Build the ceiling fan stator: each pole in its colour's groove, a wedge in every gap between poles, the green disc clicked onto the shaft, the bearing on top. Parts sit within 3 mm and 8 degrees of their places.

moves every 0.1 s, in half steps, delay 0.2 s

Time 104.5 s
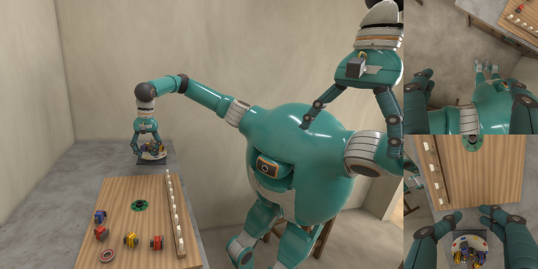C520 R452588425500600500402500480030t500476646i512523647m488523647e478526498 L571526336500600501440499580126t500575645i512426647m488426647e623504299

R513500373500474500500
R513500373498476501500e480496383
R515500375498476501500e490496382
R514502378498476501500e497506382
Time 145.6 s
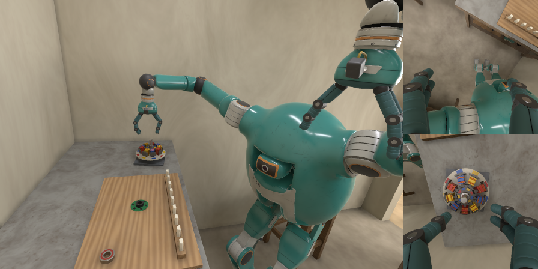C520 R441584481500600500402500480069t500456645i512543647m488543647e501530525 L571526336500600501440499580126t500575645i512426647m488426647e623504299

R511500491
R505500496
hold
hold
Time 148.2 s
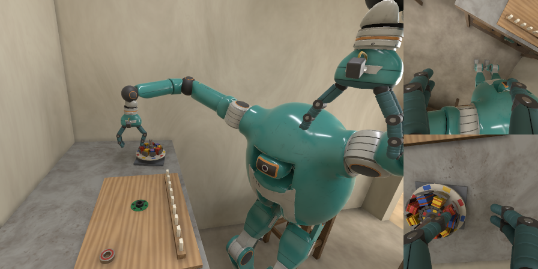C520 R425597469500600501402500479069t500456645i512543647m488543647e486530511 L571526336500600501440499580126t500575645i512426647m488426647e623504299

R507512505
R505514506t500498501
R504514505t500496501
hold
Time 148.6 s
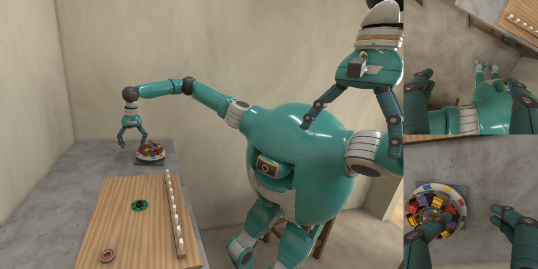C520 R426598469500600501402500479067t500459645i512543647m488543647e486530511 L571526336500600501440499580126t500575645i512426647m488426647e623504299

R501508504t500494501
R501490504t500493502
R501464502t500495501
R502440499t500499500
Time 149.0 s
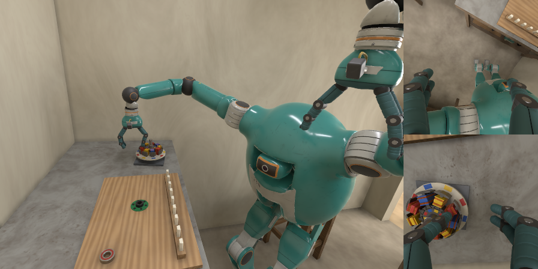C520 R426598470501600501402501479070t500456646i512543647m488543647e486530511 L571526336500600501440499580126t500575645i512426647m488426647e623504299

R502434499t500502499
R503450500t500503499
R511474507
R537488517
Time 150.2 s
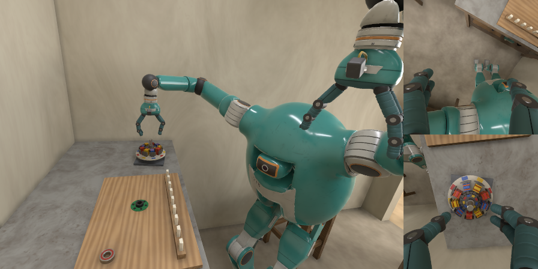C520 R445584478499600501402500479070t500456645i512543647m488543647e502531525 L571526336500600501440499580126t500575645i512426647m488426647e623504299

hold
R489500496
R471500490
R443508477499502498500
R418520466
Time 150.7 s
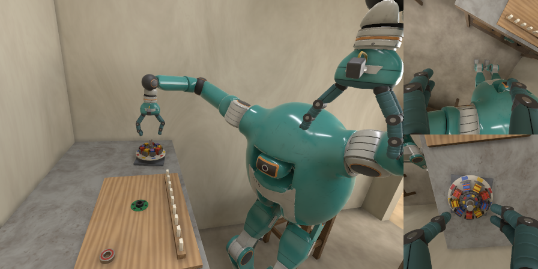C520 R444584477500600500402500479070t500456645i512543647m488543647e501531525 L571526336500600501440499580126t500575645i512426647m488426647e623504299

R424538469
R443550477
R471544490500500503500
R492526496
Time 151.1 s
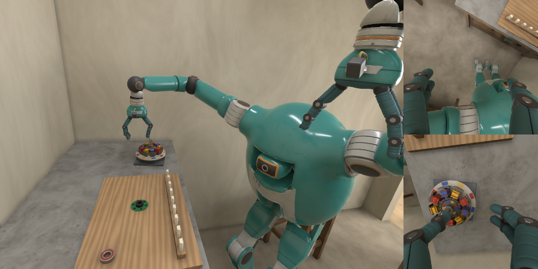C520 R430588471501600500402501480070t500456645i512543647m488543647e490529515 L571526336500600501440499580126t500575645i512426647m488426647e623504299

R500512500
hold
hold
hold
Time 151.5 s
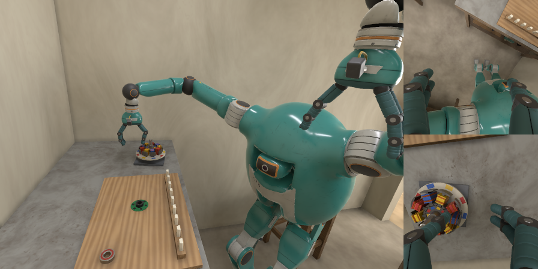C520 R426595470500600500402500480070t500456645i512543647m488543647e487529512 L571526336500600501440499580126t500575645i512426647m488426647e623504299

R500502500
R500506500
R500512500
R500516497
R502514499
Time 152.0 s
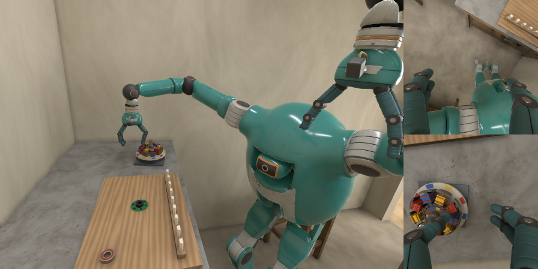C520 R426595470500600500402500480070t500456645i512543647m488543647e487529512 L571526336500600501440499580126t500575645i512426647m488426647e623504299

R500510500
R501506502
R503504500
R504506502
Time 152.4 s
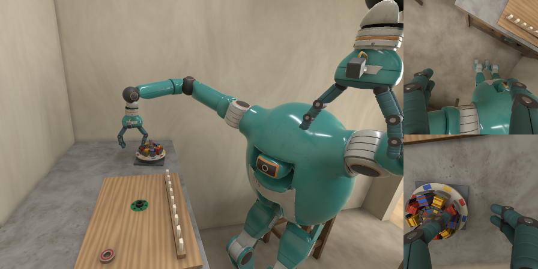C520 R426598470500600500402500480070t500456645i512543647m488543647e487530512 L571526336500600501440499580126t500575645i512426647m488426647e623504299

R504506502
R503508503
hold
Rt500498501
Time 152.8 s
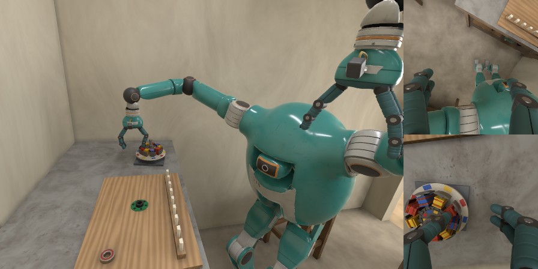C520 R427599470500600500402500480069t500457645i512543647m488543647e487530512 L571526336500600501440499580126t500575645i512426647m488426647e623504299

R501502502
R501484502
R498464501t500498501
R500442500
R501434502t500501500
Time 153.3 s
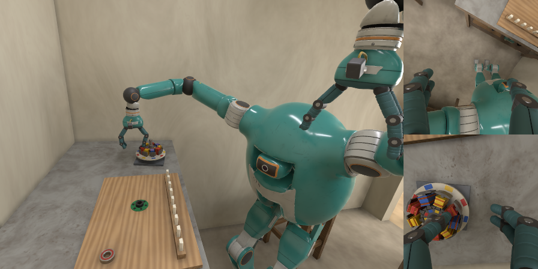C520 R427598470501600500402501480070t500456646i512543647m488543647e487530512 L571526336500600501440499580126t500575645i512426647m488426647e623504299

R504450502
R511472504
R535490515
R561498525
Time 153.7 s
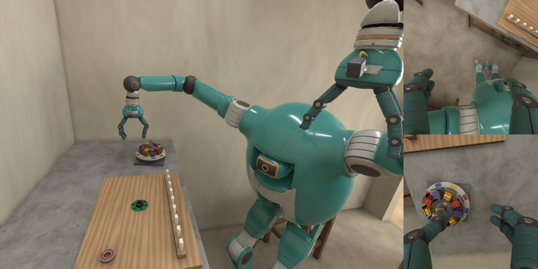C520 R427586470500600500402500480070t500456646i512543647m488543647e488529513 L571526336500600501440499580126t500575645i512426647m488426647e623504299

R572500529e553512550
R568500527
R548500518
R523500510
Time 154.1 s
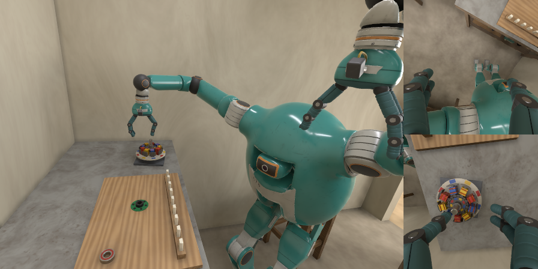C520 R438584475499600500402499480070t500456646i512543647m488543647e497530521 L571526336500600501440499580126t500575645i512426647m488426647e623504299

hold
hold
hold
hold
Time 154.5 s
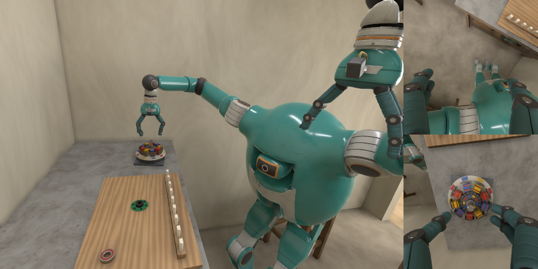C520 R445584477500600500402500480070t500456646i512543647m488543647e502531525 L571526336500600501440499580126t500575645i512426647m488426647e623504299

R505500491500502500500t500504500i500496500m500496500
R515500477500506500500t500512500i500488500m500488500
R534500450500516500500m500488500
R550502421500526500500t500512500i500488500m500488500
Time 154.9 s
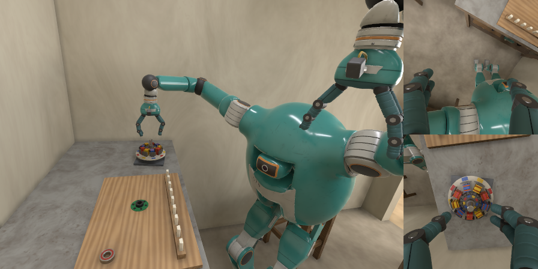C520 R445584477500600500402500481069t500457646i512542647m488542647e502531525 L571526336500600501440499580126t500575645i512426647m488426647e623504299

R562504401502532499500t500513500i500487500m500488500
R570510392500534497500t500512500i500487500m500488500
R572528388499536498500t500510497i500493498m500493498
R570550392500536500500t500504500i500497500m500497500
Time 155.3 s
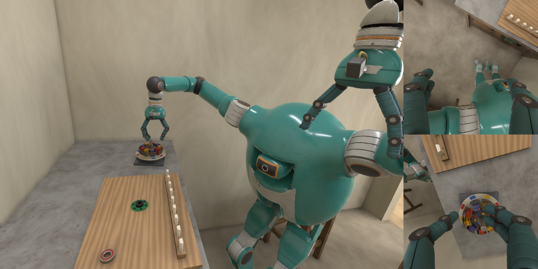C520 R455585461500600500400500497040t500471646i512528647m488528647e498529522 L571526336500600501440499580126t500575645i512426647m488426647e623504299

R559558408500530500500t500508497i500494498m500494498
R548556425499524498500t500517494i500486496m500487496
R529536456499516498500t500502500i500498500m500499500
R510516484t500494503i500503502m500502502
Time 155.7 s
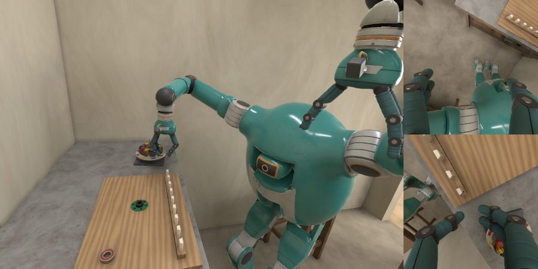C520 R469594439500600501402499521023t500481645i512520646m488521646e486528510 L571526336500600501440499580126t500575645i512426647m488426647e623504299

R502504496t500489504
R500502500
hold
hold
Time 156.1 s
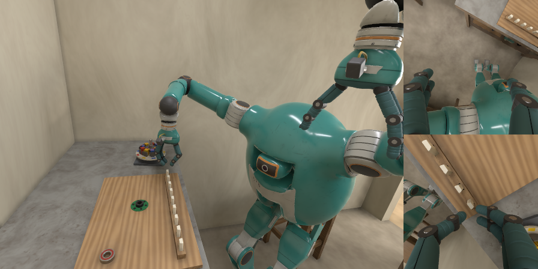C520 R473599432500600500404500528019t500482645i512518647m488518646e482529505 L571526336500600501440499580126t500575645i512426647m488426647e623504299

R500506500t500501500i500499500m500499500
R498514501t500504499i500496499m500497499
R498528501t500503500i500497500m500497500
R500538500498502501500t500503499i500497499m500497499
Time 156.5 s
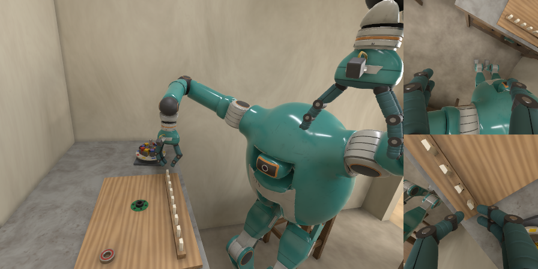C520 R473600432500600500404500528021t500480646i512518647m488518647e482529505 L571526336500600501440499580126t500575645i512426647m488426647e623504299

R501532502t500499500i500499500m500501500
R501520502500500500500t500500501m500500501
Ri500501500m500500501
Rt500501500
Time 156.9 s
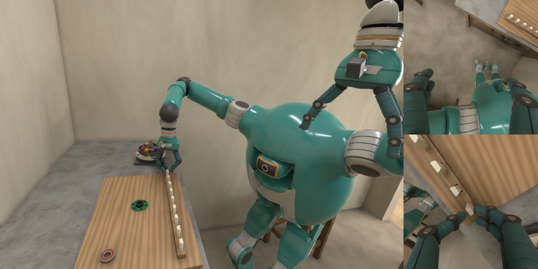C520 R473606433500600500404500529016t500483645i512516646m488516646e481530505 L571526336500600501440499580126t500575645i512426647m488426647e623504299

R499500498
hold
R500500500t500505500i500496500
hold
Rt500505500
Ri500495500
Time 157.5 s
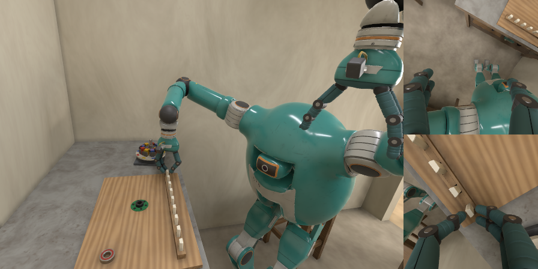C520 R473607433500600500404500529015t500484645i512516646m488516647e481530504 L571526336500600501440499580126t500575645i512426647m488426647e623504299

Ri500495500
Ri500495499
Rt500501500i500494498
Ri500493497
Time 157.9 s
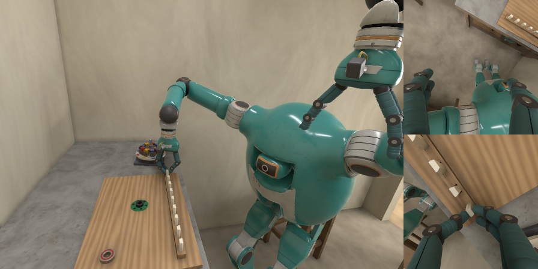C520 R473607433500600500404500529008t500489645i512511647m488516647e481530504 L571526336500600501440499580126t500575645i512426647m488426647e623504299

Rt500503500
Rt500504500i500493498
Rt500505499
Rt500506498
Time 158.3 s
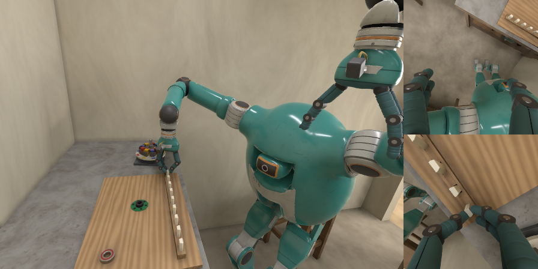C520 R473607433500600500404500529007t500488646i512508646m488516647e481530504 L571526336500600501440499580126t500575645i512426647m488426647e623504299

Rt500506497i500492497
R500500500t500500499i500498499
R500492500t500499499i500499499
R500476500
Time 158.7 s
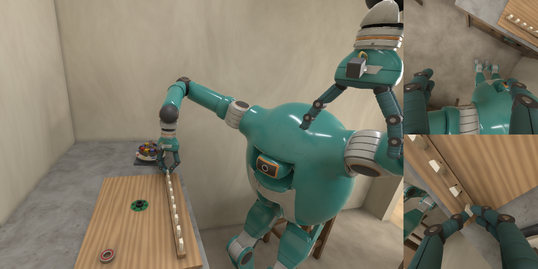C520 R473607433500600500404500529006t500489646i512508647m488516647e481530504 L571526336500600501440499580126t500575645i512426647m488426647e623504299

R498448504500502500500
R495426509500508500500
R484426531500526500500
R473442555500546500500
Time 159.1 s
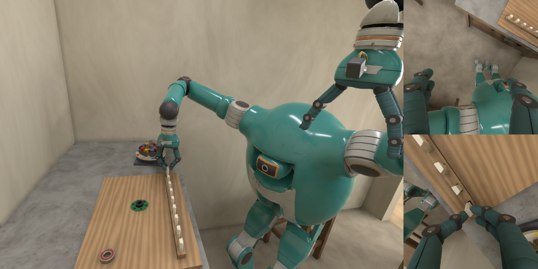C520 R473601433500600500404500529008t500487646i512508646m488516647e482529506 L571526336500600501440499580126t500575645i512426647m488426647e623504299

R460466578500566500500
R452488593502580499500e554512557
R448500598502584499500
R450500594500582500500
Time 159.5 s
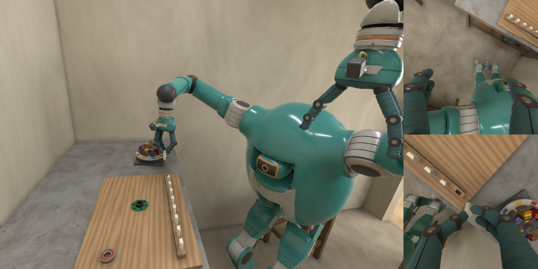C520 R468589444500600499419500558008t500487646i512508646m488516647e491528515 L571526336500600501440499580126t500575645i512426647m488426647e623504299

R460500581502568499500
R469500564502552499500
R482502535501530502500
R492500512501512502500
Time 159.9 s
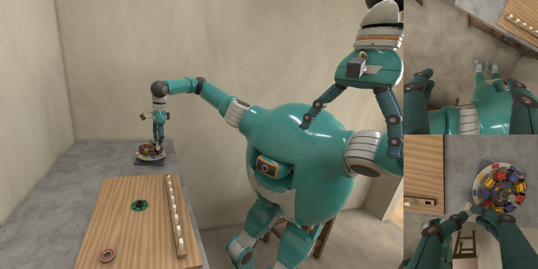C520 R458589464501600499465501594008t500487646i512508646m488516647e501530524 L571526336500600501440499580126t500575645i512426647m488426647e623504299

R497500503
hold
hold
R503500500501500502500
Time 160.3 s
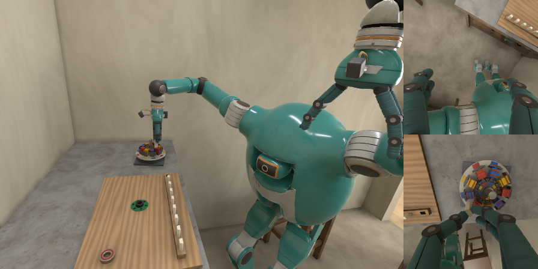C520 R455589469500600500479500598008t500487646i512508646m488516647e503530526 L571526336500600501440499580126t500575645i512426647m488426647e623504299

hold
R501502502501502502500
R501504502501502502500
R501510502
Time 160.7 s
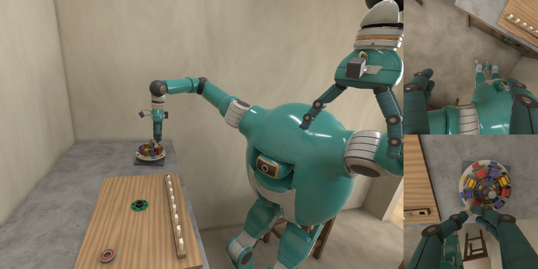C520 R455589469500600500479500598008t500487646i512508646m488516647e503530526 L571526336500600501440499580126t500575645i512426647m488426647e623504299

R500518500
R500526500
R500530500
R500530500500498500500
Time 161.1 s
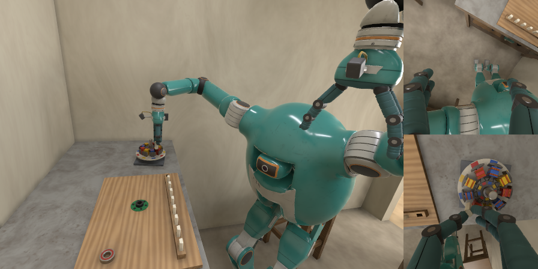C520 R455592469499600501480499598008t500487646i512508646m488516647e503530526 L571526336500600501440499580126t500575645i512426647m488426647e623504299

R500526500500496500500
R500518500500494500500
R498512501500492500500
R498506501
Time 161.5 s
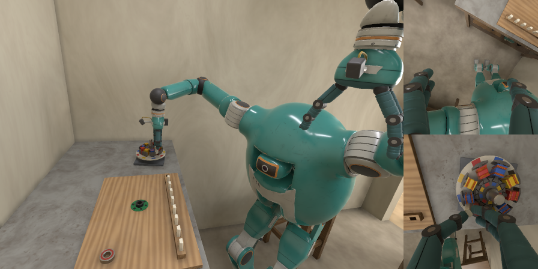C520 R455598469499600501478499597008t500487646i512508646m488516647e503530526 L571526336500600501440499580126t500575645i512426647m488426647e623504299

hold
hold
Rt500500499
R497502500
Rm500502500
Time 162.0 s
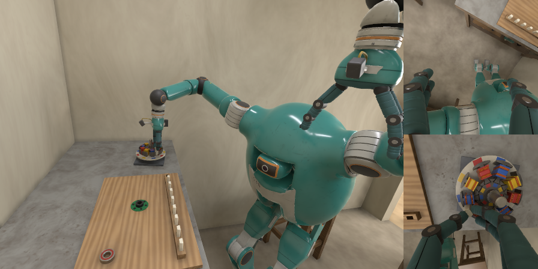C520 R455599470499600501475499597007t500487646i512508646m488515647e503530525 L571526336500600501440499580126t500575645i512426647m488426647e623504299

Rm500502501
hold
hold
Ri500499500m500501501
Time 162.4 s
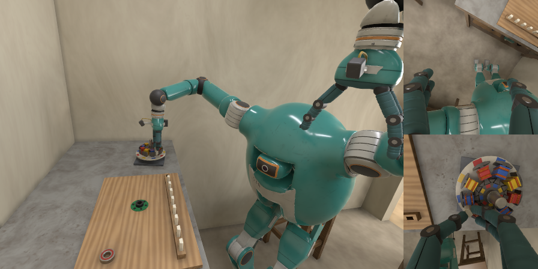C520 R455599470499600501475499597008t500487645i512508646m488515646e503530525 L571526336500600501440499580126t500575645i512426647m488426647e623504299

Ri500500501m500500499
R500500500t500498500i500502500m500502500
Rt500497500i500503500m500503500
Rt500495500i500504499m500505500
Ri500505500m500505500
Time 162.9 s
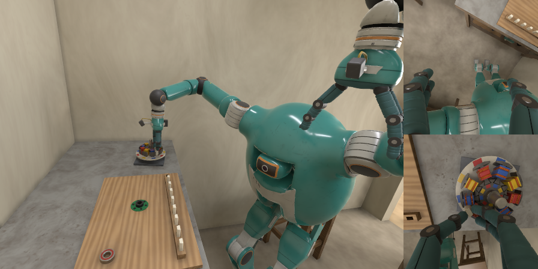C520 R455599470499600501475499597009t500486645i512509647m488516646e503530525 L571526336500600501440499580126t500575645i512426647m488426647e623504299

Rt500497500i500505500
Rt500498500i500506500m500500501
R500492500i500505500m500499500
R500480500
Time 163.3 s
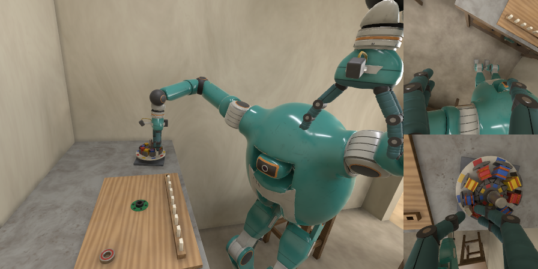C520 R455599470499600501475499597019t500482645i512514646m488520646e503530525 L571526336500600501440499580126t500575645i512426647m488426647e623504299

R502472493500496500500t500499501m500499500
R508472481500488500500
R522480454500472500500
R537490421500452500500
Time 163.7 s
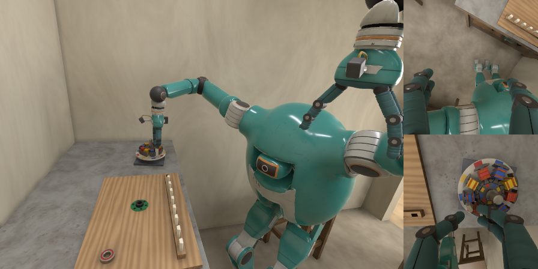C520 R455594469499600501473499596021t500480645i512518646m488519646e503530526 L571526336500600501440499580126t500575645i512426647m488426647e623504299

R545498397500436500500
R551500384499428498500
R554504382499426498500
R554514382499428498500e427492413
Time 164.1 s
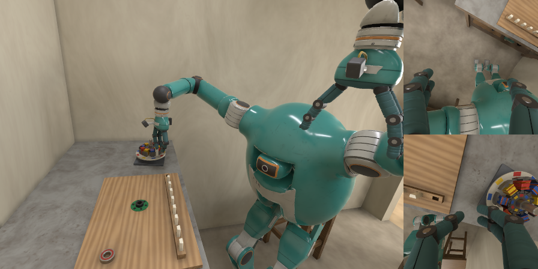C520 R463592450499600501438499579022t500480646i512519646m488519647e495529520 L571526336500600501440499580126t500575645i512426647m488426647e623504299

R548524397499436498500e437488409
R535532420500450500500e451496424
R522530451500468500500
R511516478499486498500
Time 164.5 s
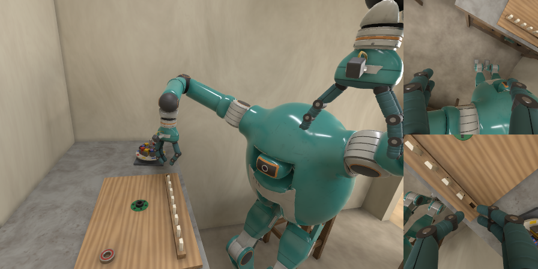C520 R474596426499600500408499538022t500480646i512519646m488519647e480527502 L571526336500600501440499580126t500575645i512426647m488426647e623504299

R503504495
hold
hold
hold
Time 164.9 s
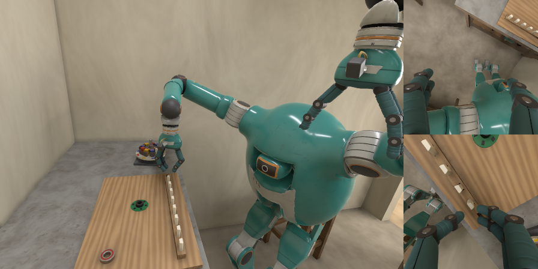C520 R476599422500600500404500529022t500480646i512519646m488519647e476528495 L571526336500600501440499580126t500575645i512426647m488426647e623505299

hold
R500506500t500503500i500498500m500497500
R497514500t500504499
R497528500500498500500t500503500
R498538501t500504498i500498499m500497499
R500532500t500500501i500499500m500499500
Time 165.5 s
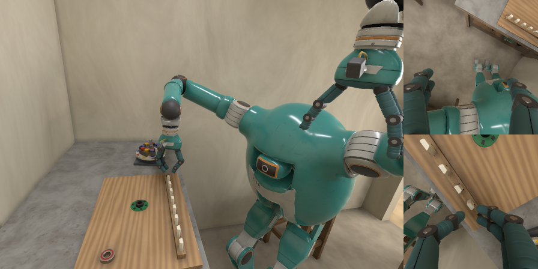C520 R476600422500600500404500529018t500482646i512517646m488517647e476528495 L571526336500600501440499580126t500575645i512426647m488426647e623505299

R500520500t500499500
Ri500500501
Rm500501500
hold
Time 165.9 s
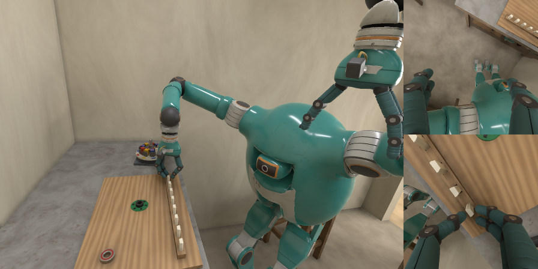C520 R476607422500600500404500528015t500483646i512516646m488515646e475530494 L571526336500600501440499580126t500575645i512426647m488426647e623505299

R500500500
Rt500505500i500496500
hold
Rt500505500i500495500
Rt500503500i500495499
Rt500502500i500495499
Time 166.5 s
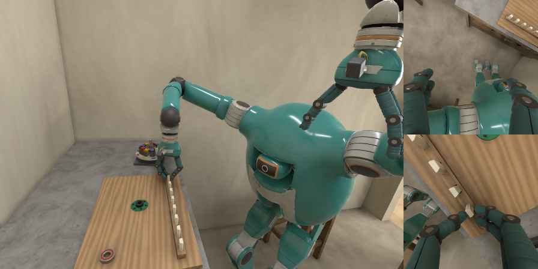C520 R476607422500600500404500528012t500486645i512514647m488516646e475530494 L571526336500600501440499580126t500575645i512426647m488426647e623505299

Ri500495499
Rt500501500i500495499
Rt500502500i500494499
Rt500503500i500494498
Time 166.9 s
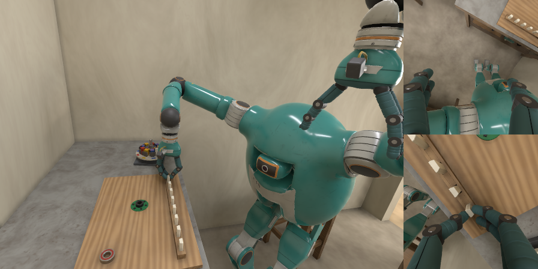C520 R476607422500600500404500528008t500488646i512510646m488516646e475530494 L571526336500600501440499580126t500575645i512426647m488426647e623505299

Rt500504499i500493497
Rt500505499i500493497
Rt500506498
Rt500507497i500493497
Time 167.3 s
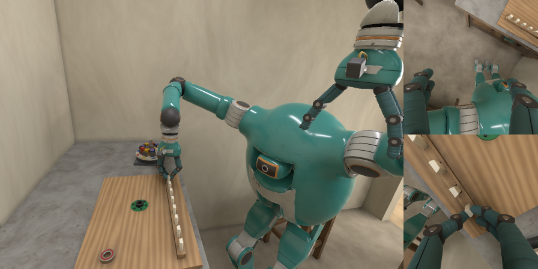C520 R476607422500600500404500528007t500488646i512508646m488516646e475530494 L571526336500600501440499580126t500575645i512426647m488426647e623505299

R500498500t500500499i500498499
R500490500i500499499
R500476500
R498450504
